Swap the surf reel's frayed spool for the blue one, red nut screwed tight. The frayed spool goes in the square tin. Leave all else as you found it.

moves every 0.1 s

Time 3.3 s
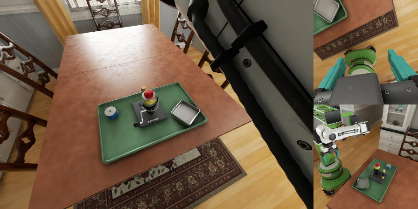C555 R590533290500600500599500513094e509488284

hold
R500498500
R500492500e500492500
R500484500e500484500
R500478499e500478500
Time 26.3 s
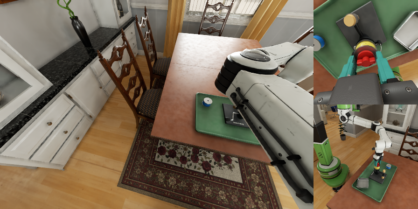C555 R631606330500600500581500442045e554538302

R500500500500557500500
R500499500500557500500e501495501
R500500499500557501500
R500499500500557500500
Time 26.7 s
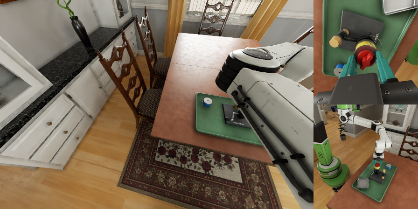C555 R631606330500600500512500401045e554537302

R500500500500557500500e499497500
R499500500500556500500
R500499500500556500500
R501500500500557500500e500497500
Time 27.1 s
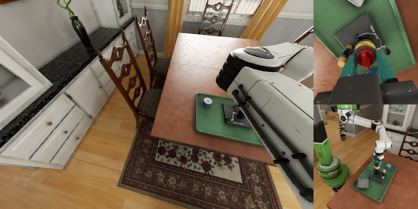C555 R631606330500600500436500423045e554537302

R500500500500557500500
R500499499500557500500
R500500499500557500500e499498500
R500499500500557500500
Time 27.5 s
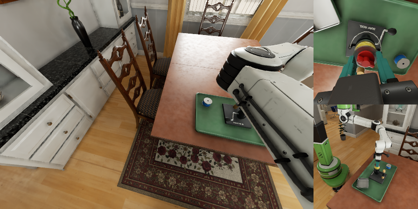C555 R631607330500600500400500496045e554536302

R500499500500555500500e499497500
R500500500500547500500
R500500500500536500500
R500499500500520500500
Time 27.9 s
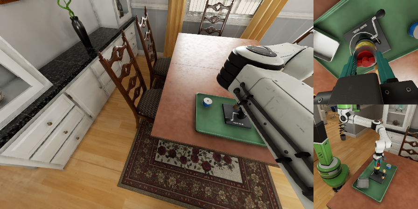C555 R631607330500600500420500560045e554536302

hold
hold
R500500500500499500482
hold
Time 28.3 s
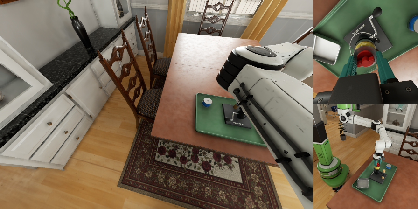C555 R631607330500600500423500564045e554536302

hold
hold
hold
hold
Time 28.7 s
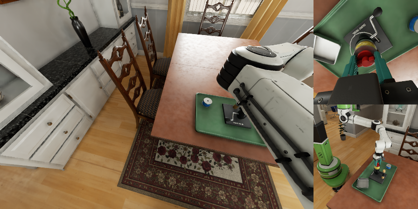C555 R631607330500600500423500564038e554536302

hold
R500500500500492500500
R500500500500478500500e499497500
R500500500500463500500
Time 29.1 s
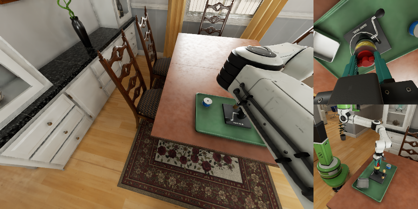C555 R631607330500600500415500552037e554535302

R500500500500452500500
R500500500500445500500e501502500
R500500500500443500500
R500500500500443500500e500499500
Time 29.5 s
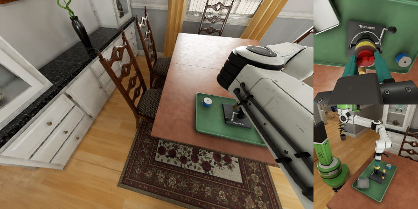C555 R631606330500600500400500490037e554536302

R500500500500443500500
R500500500500443500500
R500500500500443500500e500501500
R500500500500443500500
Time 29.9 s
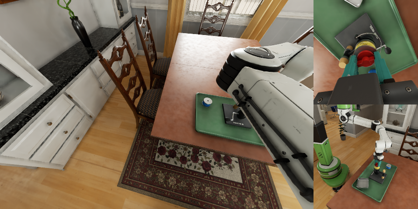C555 R631606330500600500448500414037e554536302

R500500500500443500500
R500500500501443500500e500501500
R500500500501443500500
R500500500500443500500
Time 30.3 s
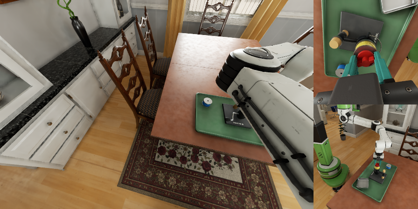C555 R631606330500600500528500404037e554537302

R500500500500443500500e500501500
R500500500501443500500
R500500500501443500500
R500500500500443500500
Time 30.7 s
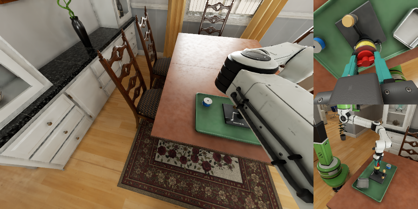C555 R631606330500600500590500456037e554538302

R500500500500443500500e501502500
R500500500500443500500
R500500500500443500500
R500500500500443500500e501502500
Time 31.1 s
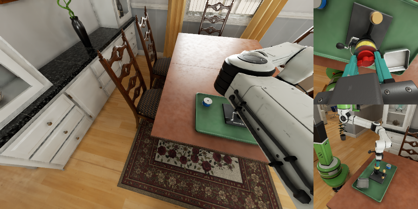C555 R631606330500600500593500536037e553540302

R500500500500443501500
R500500500500443500500
R500500500500443500500e499503499
R499500500500449500500
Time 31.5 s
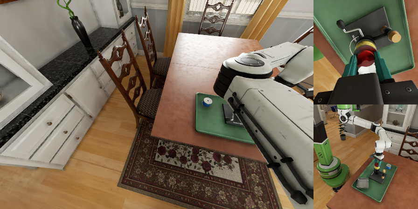C555 R631606330500600500546500589037e554541302

R500500500500458500500
R500500500500472500500
R500500500500487500500
hold
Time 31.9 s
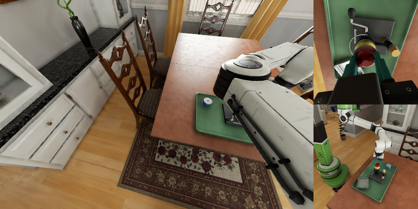C555 R631606330500600500495500600037e554542301

hold
R499500500500500500510
R499500500500500500508
hold
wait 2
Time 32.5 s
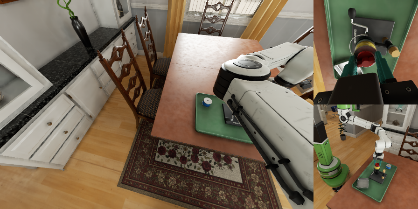C555 R631606330500600500494500600045e553542301

hold
R501500500500504500500
R501500500500516500500e501495501
R500500499500529500500
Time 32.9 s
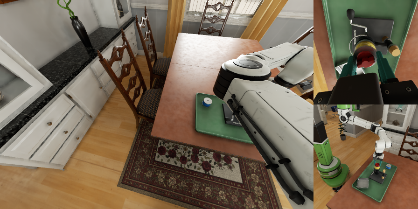C555 R631606330500600500499500600045e554542301

R500499499500543500500
R500500500500552500500e501497501
R500499500500556500500
R500499500500557500500
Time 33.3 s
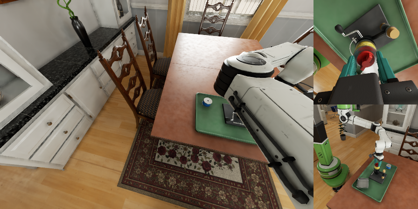C555 R631606330500600500567500574045e553540302

R500500500500557500500e501495501
R500500500500557501500
R500499500500557501500
R500500499500557500500e501497501
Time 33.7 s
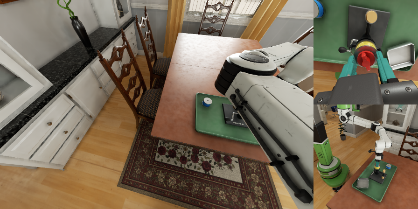C555 R631606330500600500600500500045e554539302

R500500499500557500500
R500499500500557500500
R500499500500557500500e501495501
R500500500500556500500
